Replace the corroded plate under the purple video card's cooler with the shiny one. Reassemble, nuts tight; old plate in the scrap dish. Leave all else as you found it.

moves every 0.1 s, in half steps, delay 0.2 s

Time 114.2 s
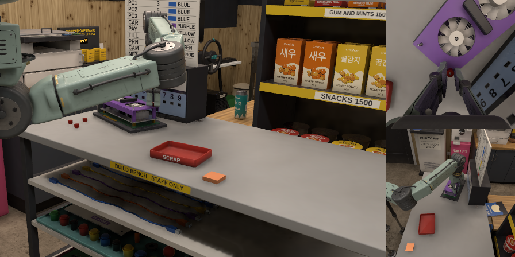C517 R471579586500600500488500599014e485537499

R500500500500380500500e500500500
R500500500501378501500e499486496
R500500500501378501500
R500500500501384499510e503508497
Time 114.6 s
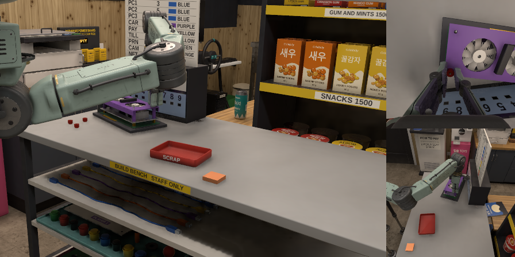C517 R471579586500600500415500553014e485537499

R500500500501426499509
R500500500500472500500
hold
R500500500500508500500
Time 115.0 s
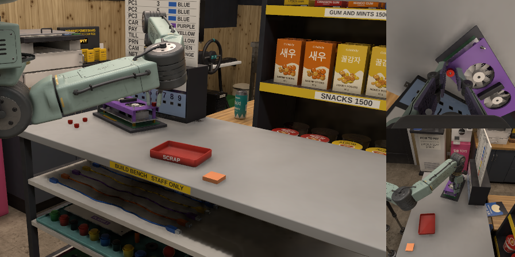C517 R471579586500600500400500500023e485539499

R500500500500550500500e499492499
R500500500500596500500e497484497
R500500500500620500500
R501500501501620501500e497484497
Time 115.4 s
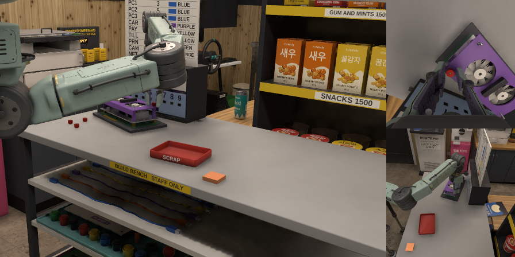C517 R471579586500600500411501545023e485537499

R501500501501622501500
R500500500500622500500e496478496
R500500500500620500500
R500500500500622500500e494478497
